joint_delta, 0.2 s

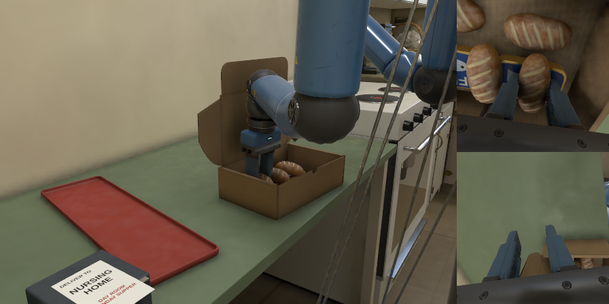R joints 13 -6 131 0 -111 -104, 407 -294 992, 24 -6 -97, -97 -1 -24, 36. L joints -34 -3 99 -2 -92 34, 376 28 827, 7 0 -100, -1 100 0, 39. Torso joints 756. Base. Camera -216 702 1172, 69 -66 -30, -70 -71 -2

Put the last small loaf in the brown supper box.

L500499494500508500498
